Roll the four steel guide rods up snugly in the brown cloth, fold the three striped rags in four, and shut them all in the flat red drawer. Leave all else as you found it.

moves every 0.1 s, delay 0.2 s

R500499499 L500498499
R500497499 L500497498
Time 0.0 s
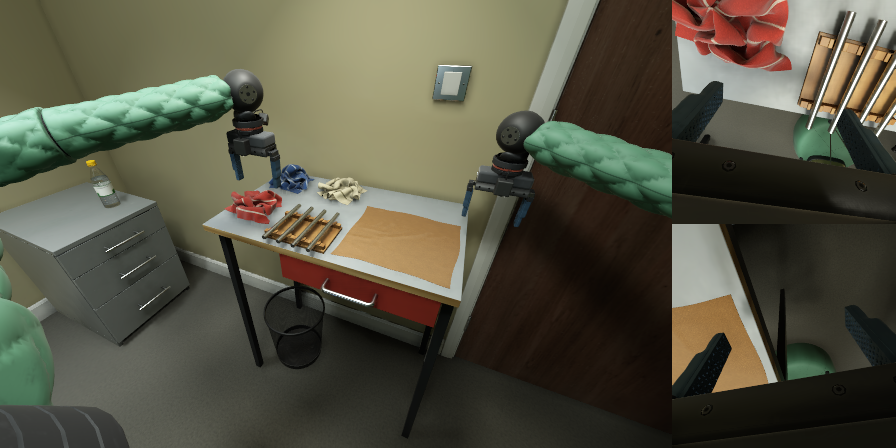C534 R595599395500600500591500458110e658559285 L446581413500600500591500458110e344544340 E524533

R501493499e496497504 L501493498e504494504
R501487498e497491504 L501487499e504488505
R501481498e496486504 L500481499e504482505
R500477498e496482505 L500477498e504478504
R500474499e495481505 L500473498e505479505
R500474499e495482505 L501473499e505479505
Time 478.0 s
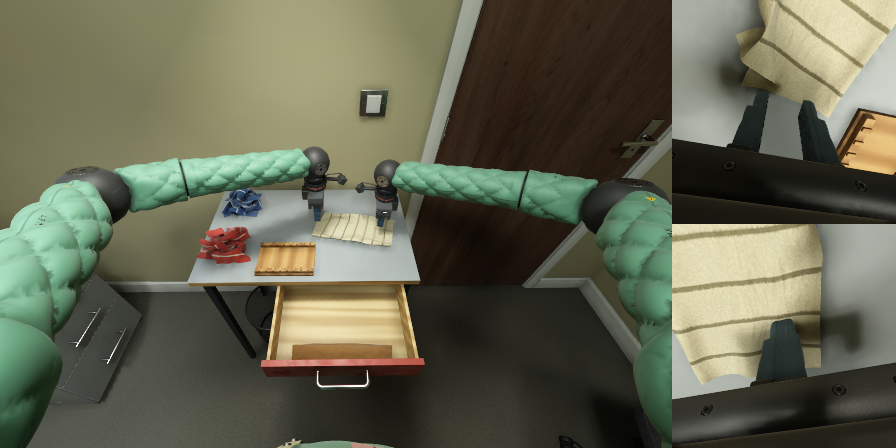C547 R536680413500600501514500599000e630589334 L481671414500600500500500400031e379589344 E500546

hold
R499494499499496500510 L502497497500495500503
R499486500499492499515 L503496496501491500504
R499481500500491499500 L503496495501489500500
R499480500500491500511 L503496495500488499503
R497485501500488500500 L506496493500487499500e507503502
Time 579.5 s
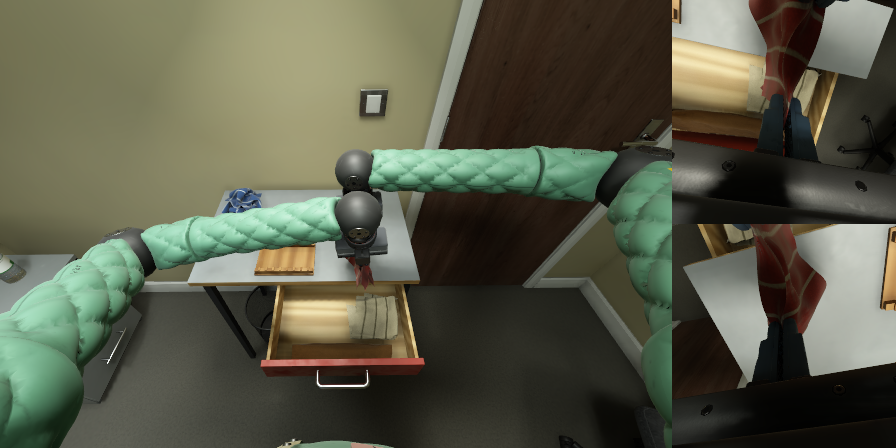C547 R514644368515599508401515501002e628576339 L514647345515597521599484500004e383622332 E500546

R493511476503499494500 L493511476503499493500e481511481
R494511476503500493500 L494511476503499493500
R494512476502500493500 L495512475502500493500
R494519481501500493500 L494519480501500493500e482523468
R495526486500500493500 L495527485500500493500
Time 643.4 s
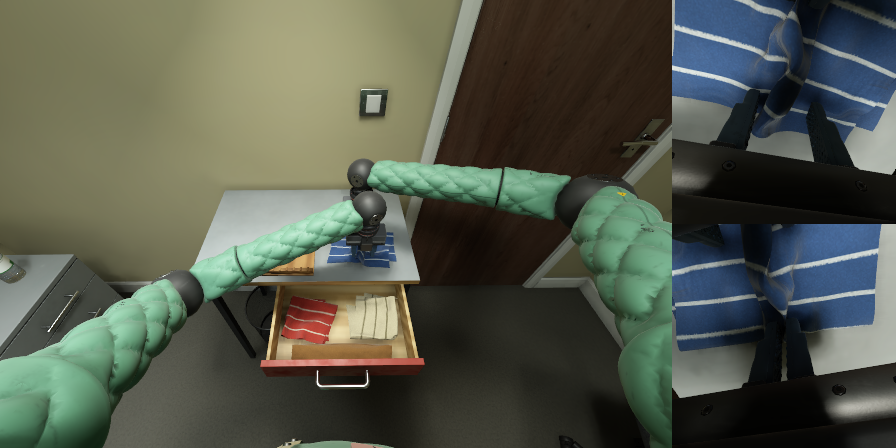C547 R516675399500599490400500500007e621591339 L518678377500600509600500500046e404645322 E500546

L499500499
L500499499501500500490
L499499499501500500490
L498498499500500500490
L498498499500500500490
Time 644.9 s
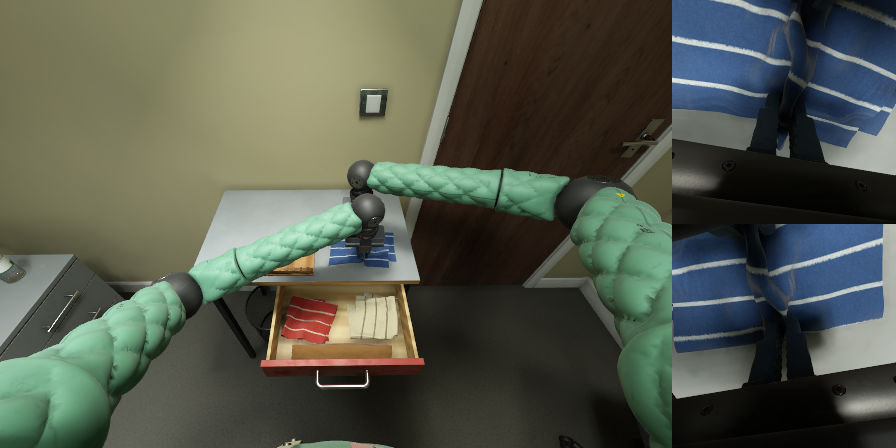C547 R516675399500599490400500500007e620591339 L518679377500600509600500500011e404645322 E500546

L499498499500500500494
hold
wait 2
L499499499500500500490
hold
hold
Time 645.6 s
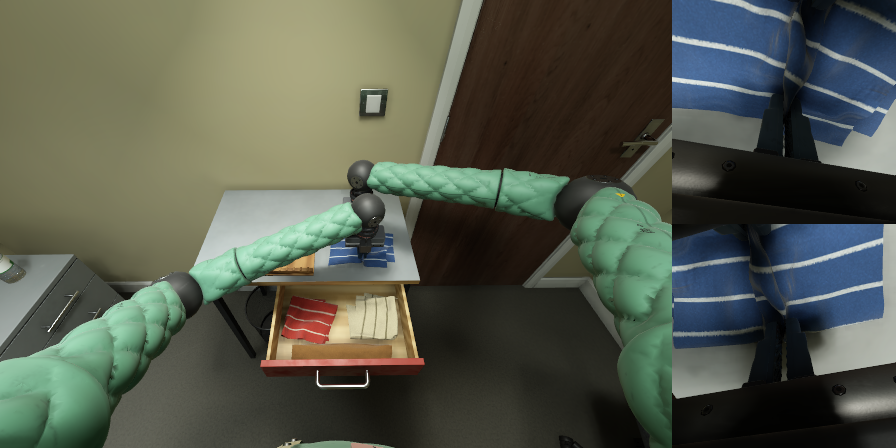C547 R516675399500599490400500500007e620591339 L518679377500600509600500500004e404645322 E500546

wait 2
R499494499 L499493499
R499489499500501500500 L499488499
R499486499e497495503 L499486499500501500500
R499485498e498494503 L499486499
R499479499501500500500e499493503 L499480499501501500500e501491508
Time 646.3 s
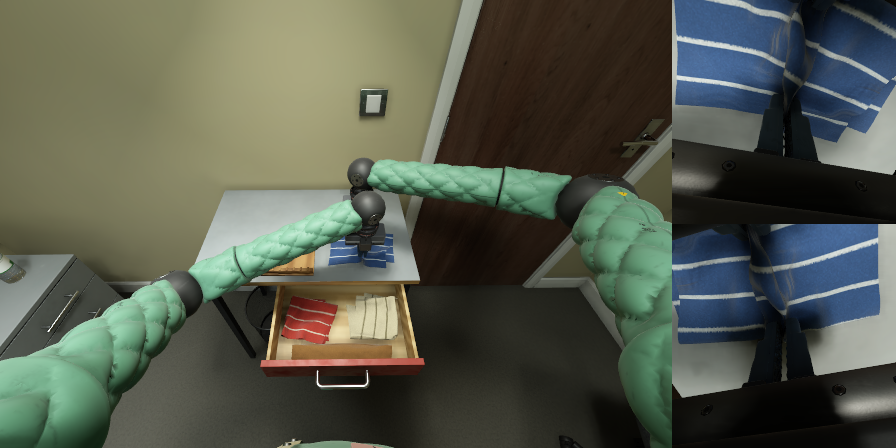C547 R516672399500599490400500501007e621589339 L517675377500600509600500500004e404644323 E500546

R500473499502501500500e501491502 L499473499502501500500e500489510
R500470499502501500500e502489502 L499469499502501500500e500487511
R499470498502501500500 L499471498502501500500e497482515
R498471497502502500500 L497472496503501500500e491473518
R497474494502502500500 L495474495503502500500e487469519
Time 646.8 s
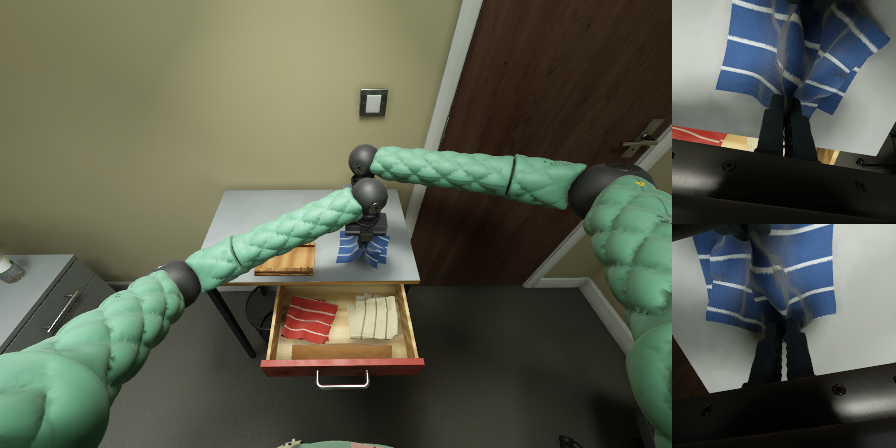C547 R516659399500600493400500502007e624582340 L517663377500599512600500498004e402638328 E500546

R496475494502502500500 L495474493502502500500e487470517
R495477492503502500500 L493476492502502500500e489475513
R489478486503502502500 L488477486502502502500e485471513
R482479478503501504500 L482480478503501504500e478462515
R479480474503500505500 L479481475503500505500e476455516
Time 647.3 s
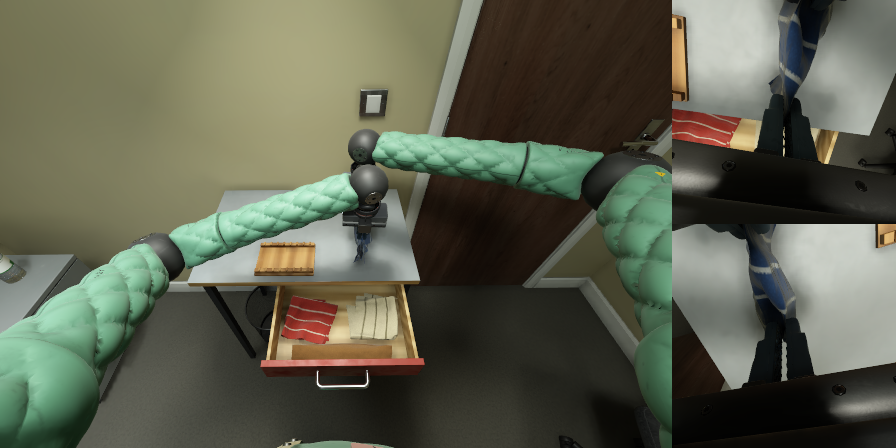C547 R514647395498600498400498506007e627577339 L514650373500599517600501494004e394622336 E500546

R480483476503500504500 L480482476502500504500e479456514
R487489485502500502500 L487488484501500502500e488472508
R495495494501500501500 L495495494500500501500
hold
R500500500
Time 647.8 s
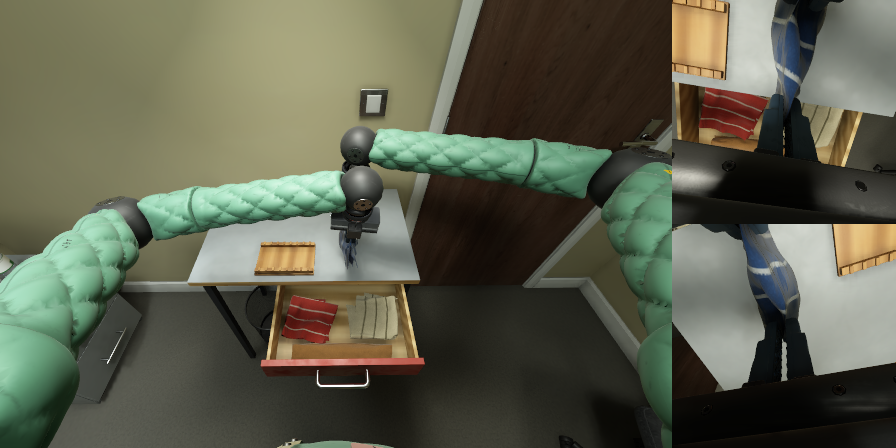C547 R507640386493600502400493506007e628576339 L507644365494598521600507494004e386605342 E500546

hold
hold
L499498497
L500498497
hold
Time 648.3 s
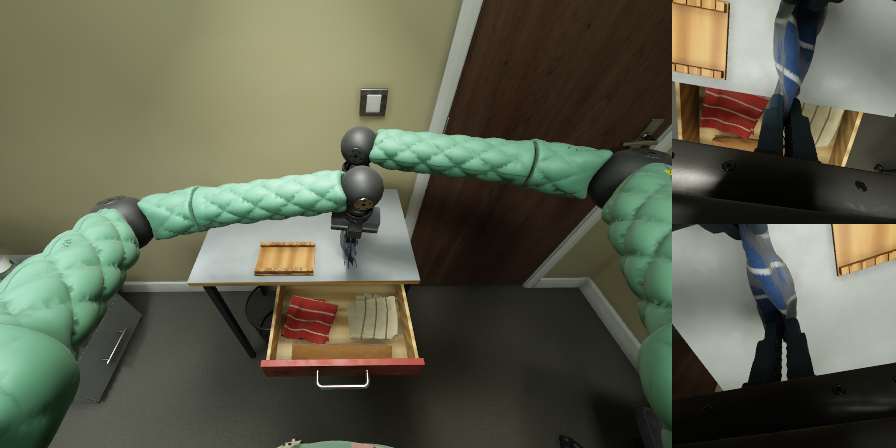C547 R507640386492600502400492506007e628577339 L507644364494598521600507494004e386605342 E500546

L500499499
hold
hold
hold
hold
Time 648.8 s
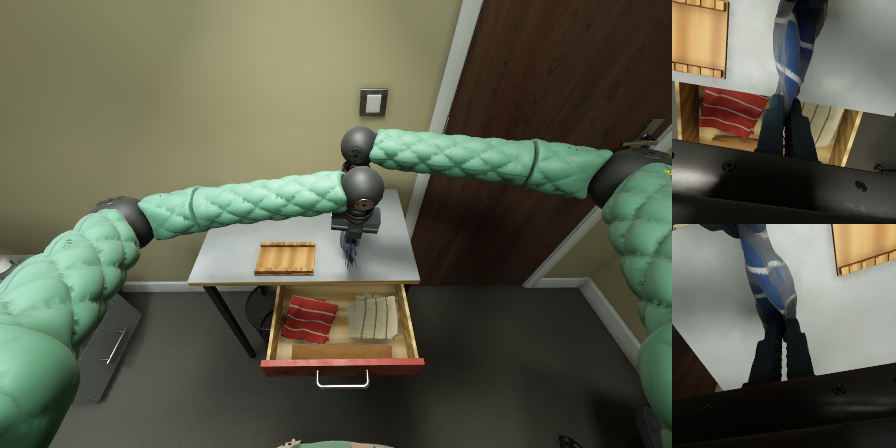C547 R507640386492600502400492506007e628577339 L507644364494598521600507494004e386605342 E500546

hold
hold
hold
hold
hold
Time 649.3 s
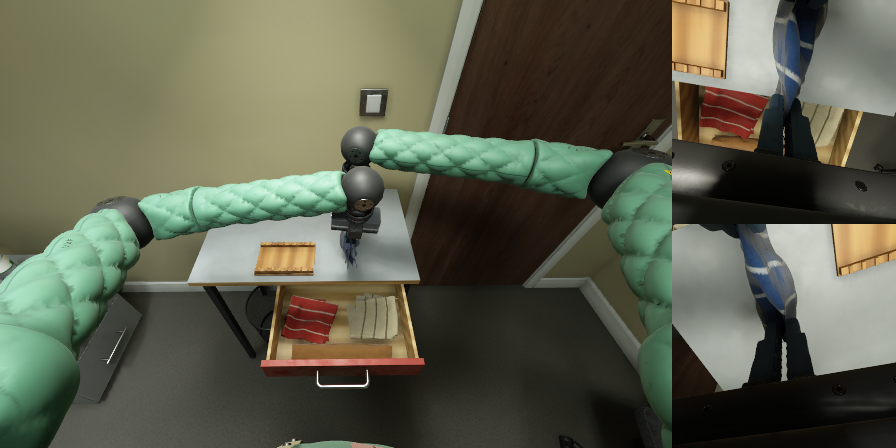C547 R507640386492600502400492506007e628577339 L507644364494598521600507494004e386605342 E500546

hold
hold
hold
R489498487501500503500 L489499487501500503500e493492500
R478498475502500505500 L479499475502500505500e485475503
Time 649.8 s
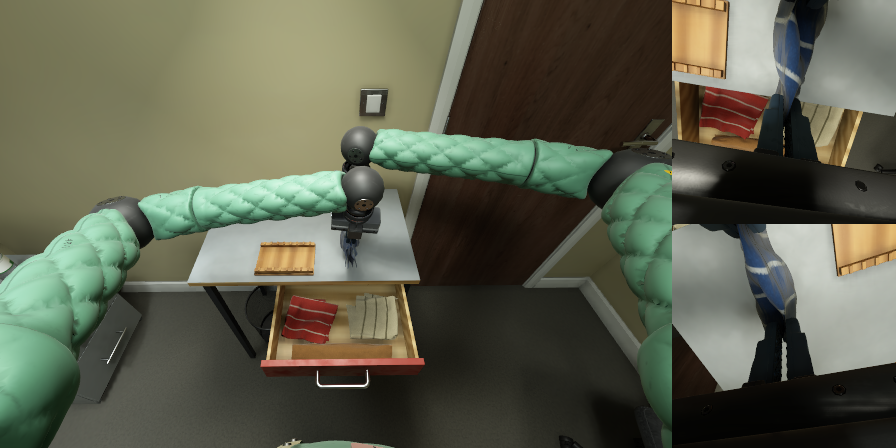C547 R507640386492600502400492506007e628577339 L507644364494598521600507494004e386605342 E500546

R474498469503500506500 L474498469503500506500e481463506
R473498469503500506500 L473498469502500507500e485465506
R474499470502500506500 L473499470502500507500e488467505
R474501471502500506500 L474500471501500507500e489472503
R474506474502500507500 L475506473501500507500e492473503
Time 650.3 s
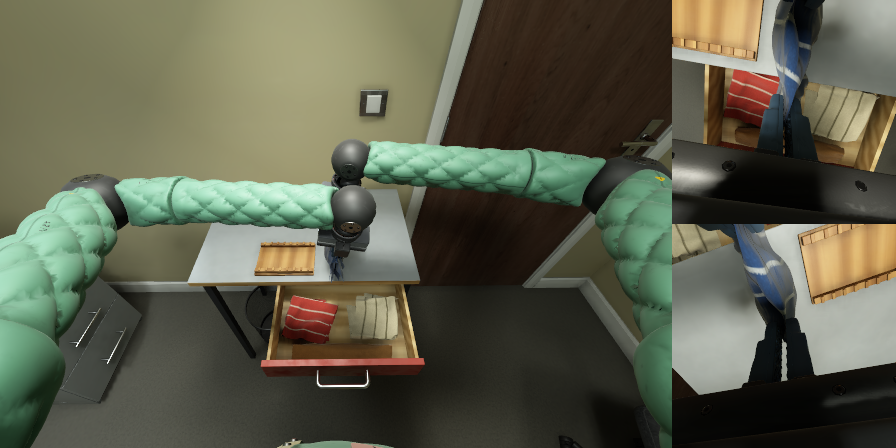C547 R494640372482598506402482505007e626581339 L494644350484595526598518495004e379589344 E500546

R474511475502501507500 L475512476502501507500e493481501
R475515476502501506500 L475514477502501507500e493486500
R475515476502501506500 L474514476502500507500e495482502
R475514477502500506500 L475513476502500506500e496488500
R475515477503500507500 L476515476502501506500e498488501
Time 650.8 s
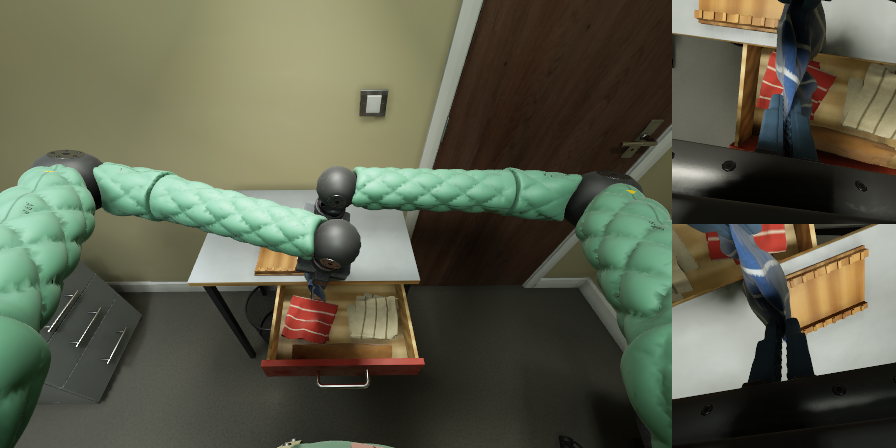C547 R481647359471595510405471506007e621591340 L481650338473592530595530495004e375578345 E500546

R478519483502501506500 L478520482501500506500e502488503
R481525488501500505500 L481525489500500506500e501495502
R483529492500500505500 L483528492499500505500
R485529493500500505500 L485528493500500505500
R491531494500500504500 L491531494500500504500
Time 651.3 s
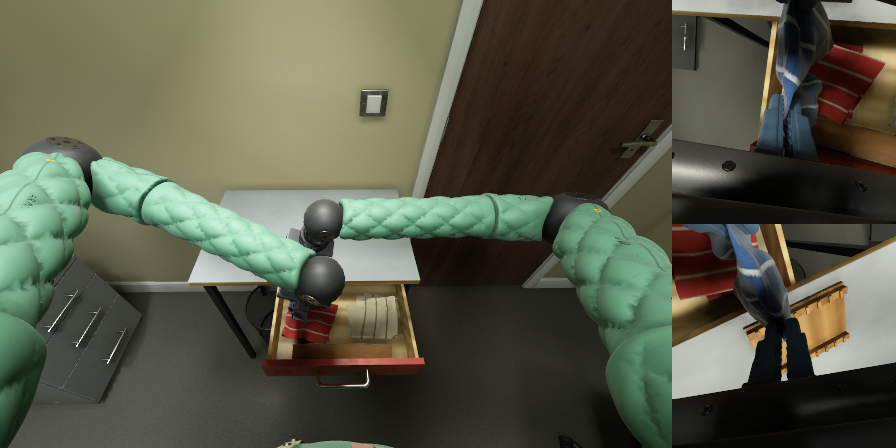C547 R469659352462592512408461505007e615603338 L469662330464588531592539494004e375576346 E500546

R499531496500500503500 L499532496500500503500e508518501
R508527498 L507527498e514516503
R513518499 L513517498e515513504
R514514499 L515514499e515512504
R515514499 L514514499
